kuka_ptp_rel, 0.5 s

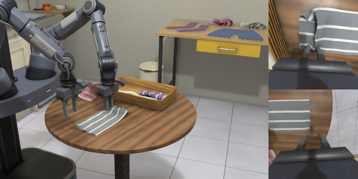R joints -13 40 1 104 -30 45 40, 451 -114 86, 0 0 -100, -7 -100 0, 47. L joints 1 53 13 94 -45 45 35, 496 125 14, 0 0 -100, -13 -99 0, 23. Torso joints 440. Camera 1275 -1134 731, -42 82 -39, 89 45 0

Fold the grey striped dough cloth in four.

R: PTP_REL {A1 1.32, A2 -4.37, A3 1.18, A4 2.04, A5 0.36, A6 2.11, A7 -4.33}
R: GRIP(49.5)
L: PTP_REL {A1 0.87, A2 -0.58, A3 -0.07, A4 0.63, A5 -0.06, A6 -0.45, A7 -0.70}
L: GRIP(42.5)
